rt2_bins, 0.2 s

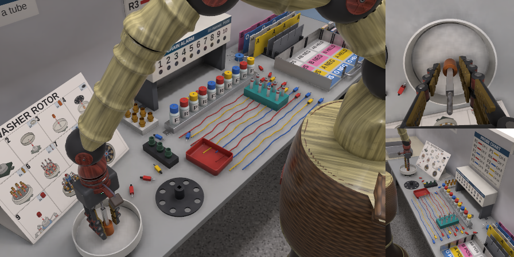R 591 302 72, 0 -1 -100, 35 94 0, 38. Base. Camera 175 729 871, 29 -70 -65, -93 -38 0

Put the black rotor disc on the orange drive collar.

0 128 128 156 128 128 128 181 128 128 128
